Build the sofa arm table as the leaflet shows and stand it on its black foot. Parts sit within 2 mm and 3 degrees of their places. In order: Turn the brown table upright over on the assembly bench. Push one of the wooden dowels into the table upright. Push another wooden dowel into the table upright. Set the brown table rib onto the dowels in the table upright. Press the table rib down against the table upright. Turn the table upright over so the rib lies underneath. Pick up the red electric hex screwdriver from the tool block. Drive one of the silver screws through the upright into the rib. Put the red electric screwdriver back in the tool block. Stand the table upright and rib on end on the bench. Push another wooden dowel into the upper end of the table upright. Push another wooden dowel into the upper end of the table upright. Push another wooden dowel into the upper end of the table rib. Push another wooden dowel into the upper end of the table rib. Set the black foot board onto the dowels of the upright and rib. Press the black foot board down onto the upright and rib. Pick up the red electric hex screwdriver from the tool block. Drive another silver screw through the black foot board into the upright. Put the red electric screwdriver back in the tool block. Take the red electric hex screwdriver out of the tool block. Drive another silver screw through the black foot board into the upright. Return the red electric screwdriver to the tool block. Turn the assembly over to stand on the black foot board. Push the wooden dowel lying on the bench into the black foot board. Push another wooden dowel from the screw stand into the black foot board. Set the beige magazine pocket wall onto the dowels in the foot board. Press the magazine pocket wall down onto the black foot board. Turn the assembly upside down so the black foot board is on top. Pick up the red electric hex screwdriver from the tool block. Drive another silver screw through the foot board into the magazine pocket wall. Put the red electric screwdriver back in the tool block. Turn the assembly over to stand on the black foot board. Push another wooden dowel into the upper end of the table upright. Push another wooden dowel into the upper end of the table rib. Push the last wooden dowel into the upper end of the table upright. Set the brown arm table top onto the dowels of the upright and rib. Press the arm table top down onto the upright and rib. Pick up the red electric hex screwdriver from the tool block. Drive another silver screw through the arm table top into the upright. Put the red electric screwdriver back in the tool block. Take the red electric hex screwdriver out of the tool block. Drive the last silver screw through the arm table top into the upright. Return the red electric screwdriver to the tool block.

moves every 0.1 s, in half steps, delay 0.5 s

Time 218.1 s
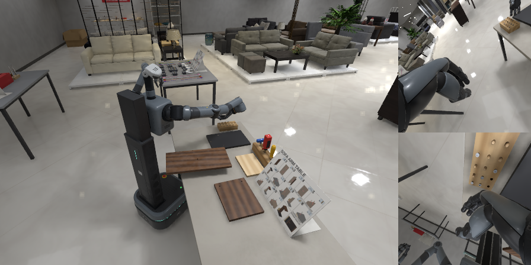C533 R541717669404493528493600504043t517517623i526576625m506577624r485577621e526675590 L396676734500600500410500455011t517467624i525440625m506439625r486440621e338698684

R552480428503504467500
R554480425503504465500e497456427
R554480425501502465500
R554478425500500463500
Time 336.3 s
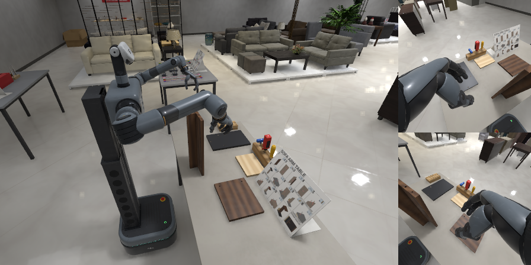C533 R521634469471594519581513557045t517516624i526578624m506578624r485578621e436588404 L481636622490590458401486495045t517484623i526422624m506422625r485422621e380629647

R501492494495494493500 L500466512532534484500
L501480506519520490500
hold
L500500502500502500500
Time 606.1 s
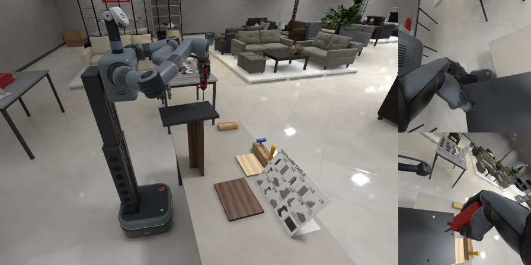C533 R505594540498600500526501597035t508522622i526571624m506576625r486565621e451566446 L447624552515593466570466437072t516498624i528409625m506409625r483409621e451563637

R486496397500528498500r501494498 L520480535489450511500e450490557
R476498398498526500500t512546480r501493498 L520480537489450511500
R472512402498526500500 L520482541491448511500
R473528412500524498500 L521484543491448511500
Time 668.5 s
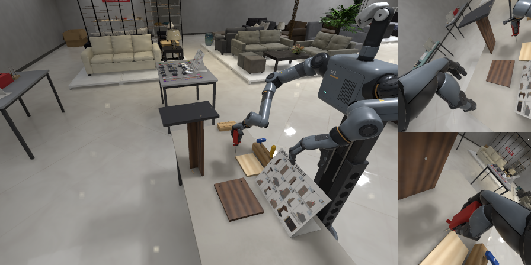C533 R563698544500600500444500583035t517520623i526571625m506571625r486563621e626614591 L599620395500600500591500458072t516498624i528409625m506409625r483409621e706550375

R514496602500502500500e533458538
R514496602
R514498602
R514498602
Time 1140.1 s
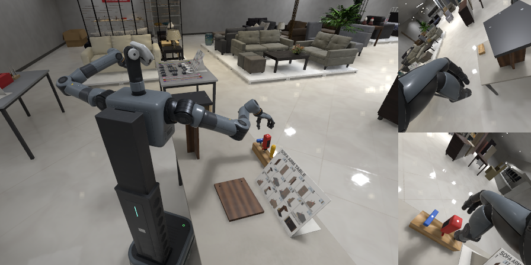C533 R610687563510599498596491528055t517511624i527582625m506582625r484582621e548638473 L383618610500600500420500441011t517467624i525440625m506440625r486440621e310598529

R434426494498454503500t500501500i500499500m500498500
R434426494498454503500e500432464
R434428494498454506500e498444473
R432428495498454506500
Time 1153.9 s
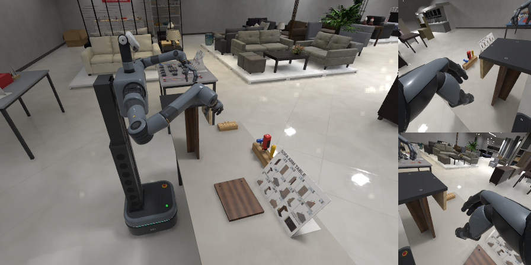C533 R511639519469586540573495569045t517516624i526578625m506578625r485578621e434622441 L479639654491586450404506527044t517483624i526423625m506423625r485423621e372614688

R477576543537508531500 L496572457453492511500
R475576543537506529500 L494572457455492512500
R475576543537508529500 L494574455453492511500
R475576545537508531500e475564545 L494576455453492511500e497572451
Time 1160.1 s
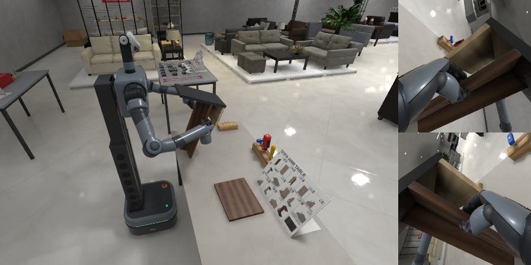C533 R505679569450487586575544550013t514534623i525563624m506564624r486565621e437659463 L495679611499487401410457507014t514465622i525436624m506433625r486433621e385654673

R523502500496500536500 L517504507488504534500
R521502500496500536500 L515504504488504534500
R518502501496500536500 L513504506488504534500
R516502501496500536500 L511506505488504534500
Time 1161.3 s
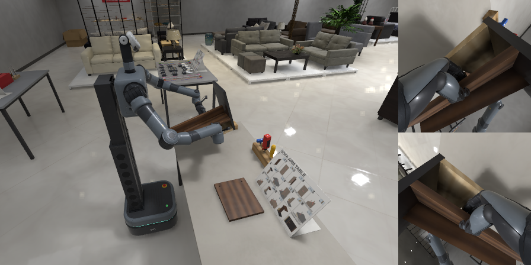C533 R520692572470472591511594533013t515536622i525565624m506566624r486565621e459651474 L510692614519471406474406523013t515464622i525435624m506433625r486433621e410648673

R493500496498502537500 L488504499488500534500
R491498495498502535500 L484504497487502532500
R487498496498502537500t507541474m500484494r501494498 L482502497487500532500
R485500494498504537500 L480504496488500534500
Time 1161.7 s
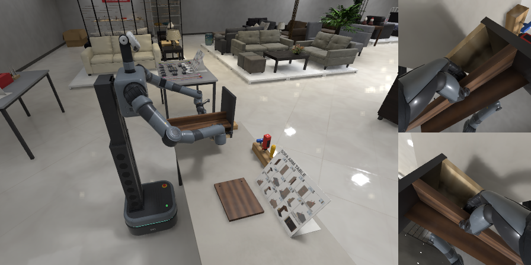C533 R521696572477472593488596526013t516536622i525566625m506566624r486565621e461650476 L511695614526471408497405530013t515463622i525434624m506433625r486434621e414646672

R483498493498504535500 L478502496488500534500
R479498494498504535500 L474504495488500534500
R479500494498504535500 L473504494486500533500e504498499
R477500493498504535500 L470504496486500533500t505459475i498530487e501502498
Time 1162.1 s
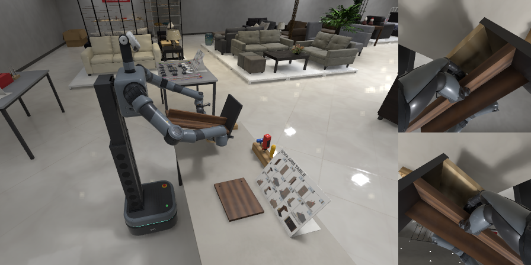C533 R519700571486474596459589518013t517536622i525566625m506566624r486564621e464649480 L509700614535473410526411537013t516463622i525434625m506433625r486435621e417647670

R475498493498504535500 L470502496488500534500e489514495
R473498492498506535500 L467504493488498534500
R471500492498506535500 L465504492488498534500
R469500491498506535500t505541475e495502494 L463504491488498534500e483516495
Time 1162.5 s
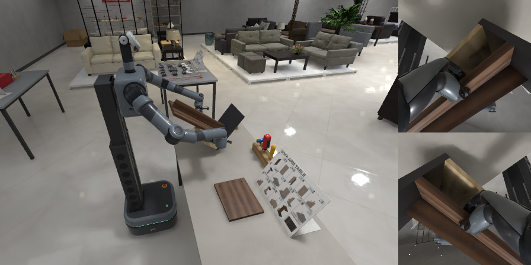C533 R516704570492478597438578513013t517536622i525566625m506566624r486564620e464650480 L505703613541477412547422542013t517463622i525434625m506434625r486435621e418647669

R469500491498506535500 L463504491488498534500e479520494
R470500489496506536500 L461504491488498534500t504459475
R467502491496506536500 L461504491488498534500
R465504490496506534500 L459508490488498534500
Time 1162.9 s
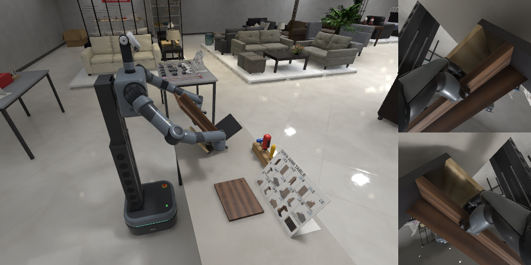C533 R509708568498485599418556507014t518536622i525566625m506566624r486563620e463651481 L499707611548483414567444548013t517463622i525434625m506434625r486436621e417649668

R465506490496508534500t504541474 L459508490489498532500
R467502491496508534500 L459504490489498532500
R469498491497508532500 L461500491489498532500t503459475
R481494494498508520500 L474496497494498519500
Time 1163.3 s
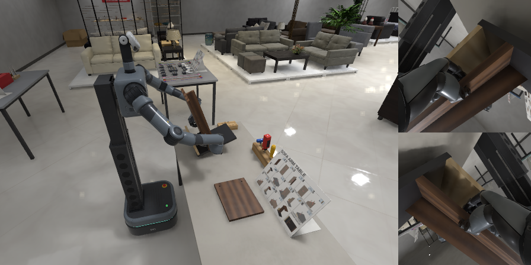C533 R502712566502492600405532504014t518536623i525566625m506566624r486563620e462652480 L492711609552491415580468552013t517464622i525434625m506434625r486436621e414653667

L490490499
L496490501498498499500
L498490501
Rt503542474r500497500 Lt502458475m500515494r500503500
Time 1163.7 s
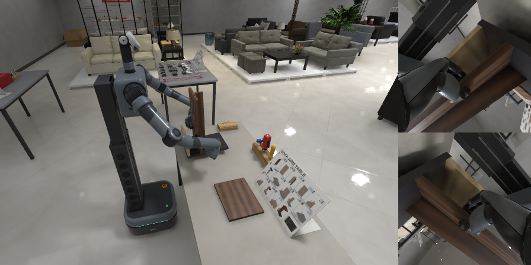C533 R494715564503500600400506503014t517536623i525566625m506566624r486563620e460654479 L484715607553499415585494553013t517464622i525434624m506435625r486437620e411655666

R504486499
hold
Rr501496499
Lt502458474i498528487r501505499
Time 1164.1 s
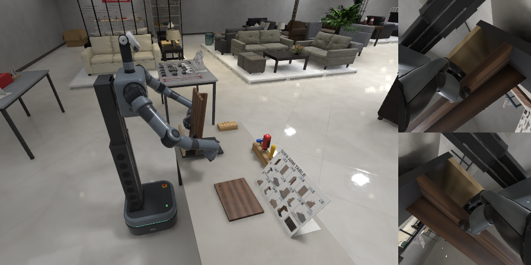C533 R492716563503501600400499503014t518536623i525566624m506566624r486562620e459654479 L482716606553501415585501553013t517464622i525434624m506435625r486438620e411655666

hold
B505500500
B517500500
B532500500
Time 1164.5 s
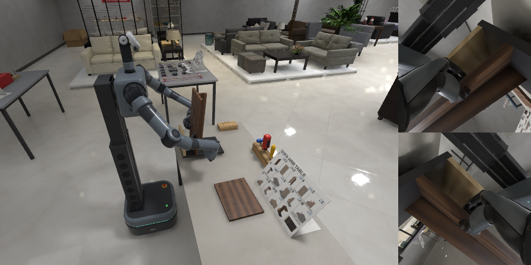C533 R492716563503501600400499503014t517536623i525566624m506566624r486562621e459654479 L482716606553501415585501553013t516464623i525435624m506435625r486437621e411655666

B544500500
Rt503542475r501495499 L511492505 B550500500
B548500500
L496486501t502458475i498528488 B540500500
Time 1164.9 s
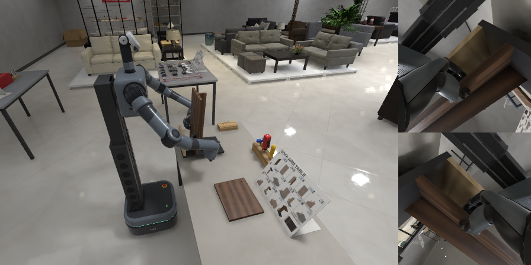C533 R492716564503501600400499503014t517536623i525566624m506566624r486562621e462654480 L483715606553500415585501553013t516464622i525435624m506435625r486437621e414655667

B526500500
hold
R489478495
R485478494
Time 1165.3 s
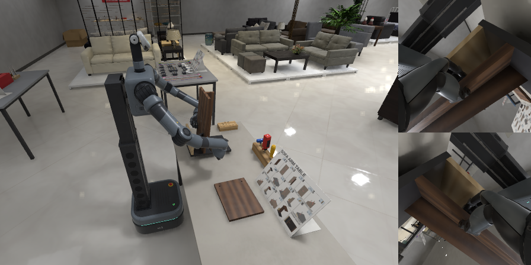C533 R513716569503501600400499503014t517536623i525566624m506566624r486562621e482654485 L503716611553500415585501553013t516465622i525435624m506435625r486437621e434655672

hold
hold
Rt502542474
hold
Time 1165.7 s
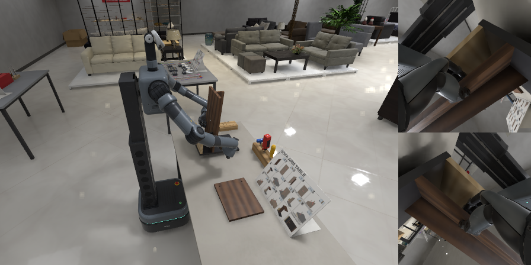C533 R523717571503501600400498503014t517535623i525566624m506566624r486562621e488654485 L513716614553501415585502553013t515465622i525435624m506435625r486437621e439655674

hold
hold
L490484499501498496500
R494492498501500498500 L492492498501500498500
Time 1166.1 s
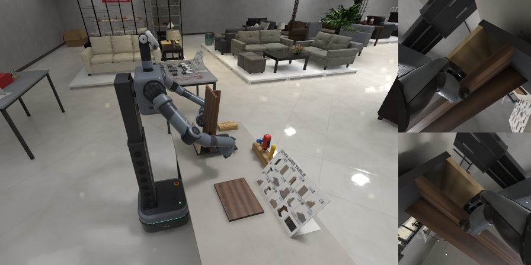C533 R519714570503500600400500503014t516536623i525566624m506566624r486563621e488654486 L509714613553500415585500553013t515465622i525435624m506435625r486437621e439655674

R500496500500500500500
hold
L502490501
R498496499502506494500 L496498499
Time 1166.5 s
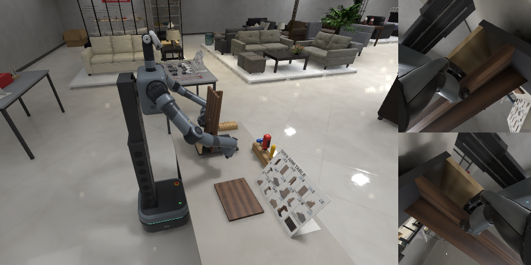C533 R521716571503501600400499503014t516536622i525566624m506566624r486563621e489654486 L511715613553500415585501553013t515465622i525435624m506435625r486437621e440655673

R496506499 L494508498502498494500
R498514499502504494500 L496514499502498492500
R500516500502504492500 L498516499
R499516502 L498516501502496494500
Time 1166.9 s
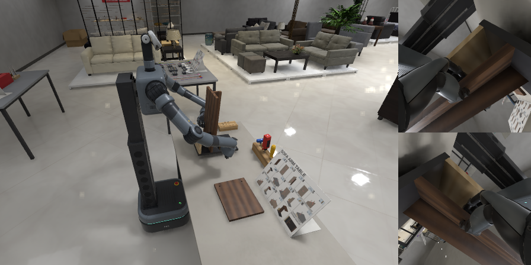C533 R520716570500501600400498500013t515536622i525566624m506565624r486563621e489654487 L511716613552500415585501552013t514464622i525435624m506435625r486437621e440655673

R498514499500504494500 L496514499
R496512499500504492500 L494512498504498495500
R496512499 L496512499504498495500
R498510499 L498510499
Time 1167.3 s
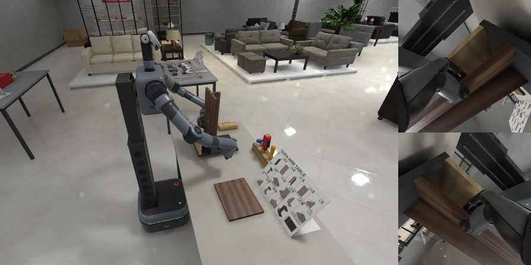C533 R520719570501499600400501501013t515536622i525566624m506565624r486563621e489656490 L510719613552499414586499552013t514464622i525435624m506435625r486437621e442657670

R500506500 L498506499
R498504499 L498504499
R498506499 L496504499
hold
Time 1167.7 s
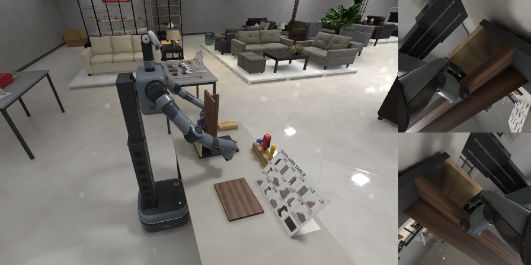C533 R520724570500499600400505500013t515536622i525566624m506565624r486563621e489658494 L510723613552498414585495552013t514464622i525435624m506435625r486437621e444659667

hold
Rt504541476r501494498 Lt503459476i498526489m500514494
Rt504540477i498473489 Lt502462479i498524490m500513495r501504499
R499508498t503533483i498478492m500488495r501495499 L498504499t501469485i499519493m500510496r500503499
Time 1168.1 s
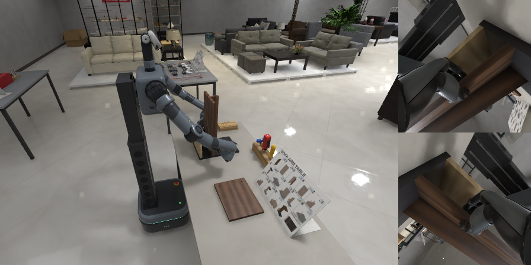C533 R520725571500498600400505500013t515536622i525566624m506565624r486563621e489658496 L510725613552498414585495552013t514464622i525435624m506435625r486437621e445659666

Rt500513496i499492498m500495499r500498500 Lt500488496i500508498m500504499r500501500
R499506498t500499500i500501500m500501500r500501500 Lt500501500i500499500m500499500r500499500
Rm500502500r500502500 Lt500501500
R500506500501504498500t500499499i500502500m500503500r500503500 Lt500501500i500498500m500498500r500498500
Rt500499499i500502500m500503500r500503500 Lt500501500i500498500m500497500r500497500
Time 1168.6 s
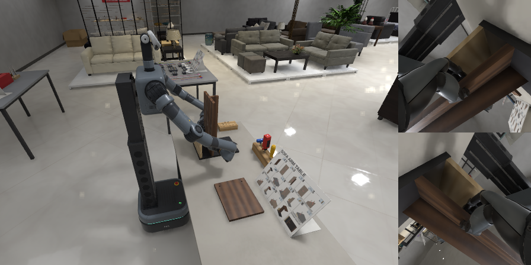C533 R520725570500499600400505500013t514535622i525565624m506565624r486563621e490658497 L510725613552498414585495552013t513465622i525435624m506435625r486437621e445659665

Rt501496500i500504500m500504500r500505500 Lt501505500i500495500m500495500r500495500
Rt502492501i500504500m500503500 Lt502508500i501495500
Rm500501500r500502500 Lt503506500i500497500m500499500
Rt502496501i500499500m500498500 Li500501500m500502499
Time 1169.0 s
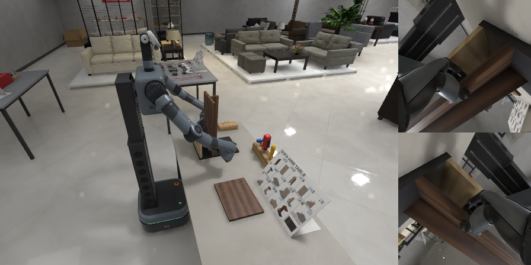C533 R520726570501499600400505501018t514532623i525567625m506566624r486564621e489659497 L510726613552498415585495552017t513468623i525434624m506434625r486436621e445660665

Rt501496500i500501500m500501500r500503500 Lt502504500i500499500m500499499r500497500
Rt501492500i501506500m500507500r499508500 Lt501509501i501493501m500493500r499492500
Rt501491500m500509500r499509500 Li501493500m500491500r499492500
hold
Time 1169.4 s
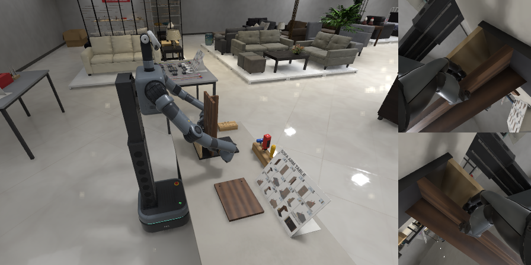C533 R520726570503498600400506503027t515527623i526572625m506571624r485569621e489659496 L510726613553498415585494553028t514473623i526429624m506429625r485431621e444660665

Lt500503500
hold
hold
hold
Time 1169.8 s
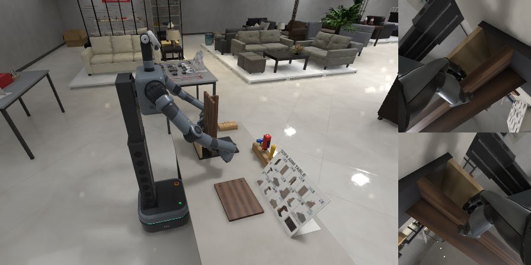C533 R520726570503498600400506503034t516522623i526573625m506572624r485572621e489659496 L510726613553498415585494553034t517478623i526427625m506428624r485428621e444660666

R501498498 L499500502
R504498487 L496500513
R508500473 L492498527
R511500464 L489498536
R512498460 L488498540
R516496453 L486498548
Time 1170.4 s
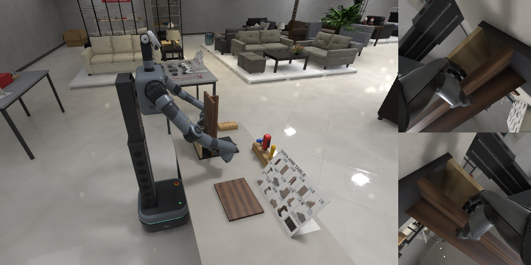C533 R520726570503498600400506503046t517516623i526578625m506578624r485578621e489659496 L510726613553498415585494553046t517484624i526422625m506422624r485422621e444660666

R517494449 L485496552
R511496464 L489496536
hold
hold
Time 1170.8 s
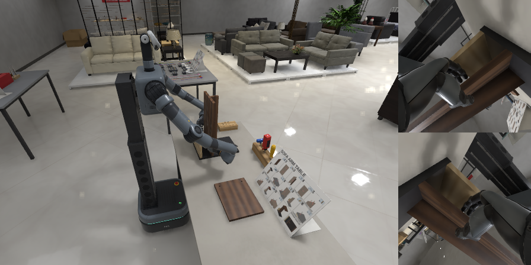C533 R522726565503498600400506503046t517516623i526578625m506578624r485578621e489658496 L509726618553498415585494553046t517484624i526422625m506422624r485422621e444659667

hold
hold
hold
hold
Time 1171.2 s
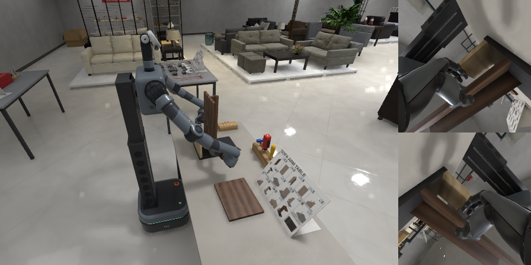C533 R525726556503498600400506503046t517516623i526578625m506578624r485578621e490657495 L506725628553498415585494553046t517484624i526422625m506422624r485422621e443658669

R499500502
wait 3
Lt500501500i500499501m500501500
Lt500506501i501493502m500510496r500504498
Lt500516501i502483502m500524483r502522488
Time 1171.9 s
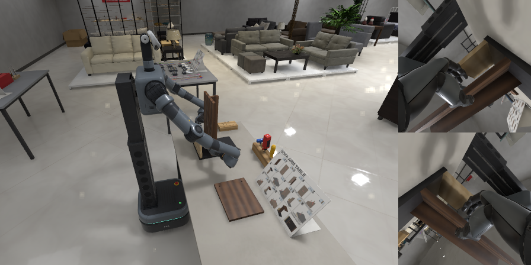C533 R525726556502498600400506503046t517516623i526578625m506578624r485578621e490657495 L506725628553498415585494553046t517484624i526422625m506422624r485422621e443658669

Lt500524499i502477499m500532463r502534470
Lt500522497i502481497m500523458r502532455
Lm500511469r501517461
Lm500503488
Lm500501495
Lr500499495
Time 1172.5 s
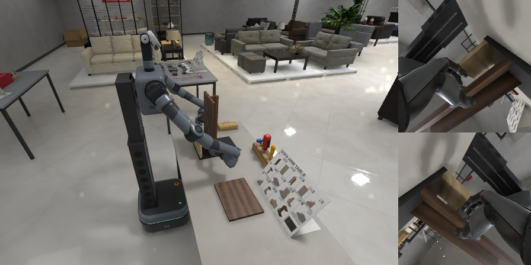C533 R525726556503498600400506503046t517516623i526578625m506578624r485578621e490657495 L506725628553498415585494553057t516499625i528405627m506446607r486444609e443658669

hold
hold
R507484490502502478500t500506500i499495500m500495500r501494500 L504498522508502479500t500488502i499505501
R512468479505506456500t500512500i499489500m500489500r501488500e479470408 L507498542517504457500t500484500i499510500
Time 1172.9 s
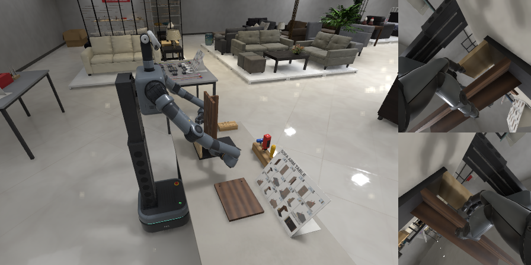C533 R525726556503498600400506503046t517516623i526578625m506578624r485578621e490657495 L506725628553498415585494553069t516512622i529397625m506457577r487461570e443658669

R510462474505506447500t500512500i499488500m500488500r501487499 L508496546518504451500t500483496i499510500
R510462474505502445500t500511500i499488500m500488500r501487499 L506496545518506451500t500487490i499507499
R514460475505500445500t500508500i499495500m500495500r501494500 L507496548518506451500t501487486i500507493e493480525
R515462475505500447500t500502500i499495500m500495500r500496500 L509496548518506451500t500489489i499511487
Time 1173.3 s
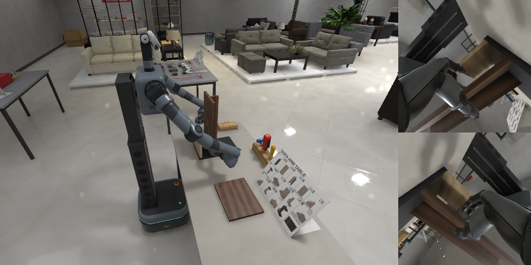C533 R526724555503497600401513503044t517516623i526577625m506578624r485578621e489656491 L506725630552497415584488552067t516510622i529398625m506457575r487460567e442657670

R515462477505498447500t500503500m500496500 L511496549520508452500t500489493i499512484
R513462477503496447500t500503499i500496499m500498500 L509496546520510454500t500490497i499510489
R514462475500496448500t501516495i499490497m500496498r500499500 L509494546520512454500t500489499i499510495
R514462475500494448500t500503499i500498499m500499499 L509494546520512454500t500489500i499510499
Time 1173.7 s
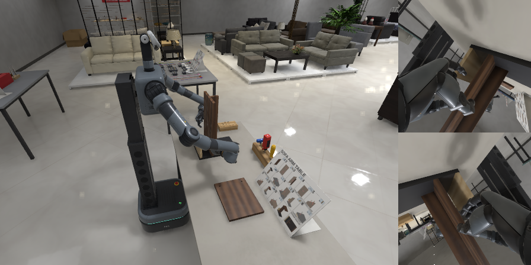C533 R528716550503491600414551507017t517530624i525563625m506564625r486562621e484648473 L507724640546491412575450544039t517490614i527411624m506457575r487460567e440653675

R513462477500490448500t501510497i500494498m500496499 L509496546520514454500i499512500
R515462477498488449500t499493503i500505502m500501502 L509496546522516454500t501503500i500501500
R517462478496486449500t500501500i500499500m500500501 L511494547521518456500t501495497i499509496m500500498r500500498
R515462477496484449500t499493503i500505502m500502501e490460478 L509492546521518456500t500505500i500503500m500499500r500501500
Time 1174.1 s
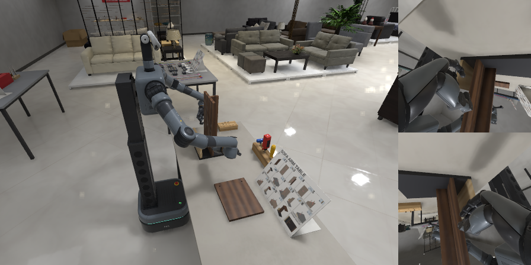C533 R531707545496488599441581507007t517535622i525558624m506560624r486561621e479641463 L509723650535490407553421529019t517477607i526426609m506457575r487460567e439650678

R512462479494482450500t500495501 L510492545523518457500t500499500r500501500
R514462479491482452500t500495501 L508494544524520459500t500500501i500500502m500500501r500500501
R512462481491482452500i500501500 L511492543524522459500t501490497i499508496m500500499r500499499
R514462481491480454500 L511492543524522459500t500500501i500501500m500501500r500499500
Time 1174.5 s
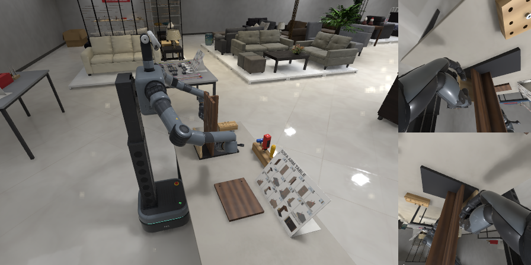C533 R534699540483493598476597503004t517538622i524557624m506559625r486561621e475634457 L511722661520495402525404510010t518472607i526434608m506457575r487460567e438648680

R512464481489478453500 L508492544524524459500t500498499i500503499
R514462481489478453500 L509492542524524461500t499503502i500496503m500500501e492482512
R511462482488478455500 L509492540526524462500
R511464482488476457500 L507490542528524462500
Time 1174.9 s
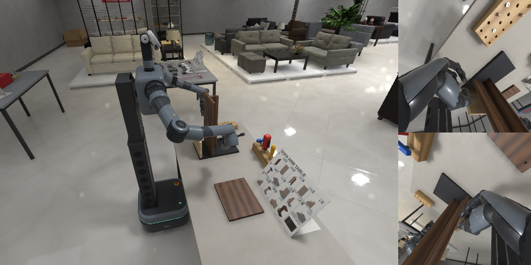C533 R536693535471505596509600498010t517534623i525560625m506560625r486561621e473627454 L512721669507507401497400493007t518470607i525438609m506456575r487460567e437646682

R511464482488476457500 L505492541527526464500
R511464482486474456500 L509492540527528466500
R509464484485472458500 L508492538527528466500
R511464484487470459500 L507490540528528467500
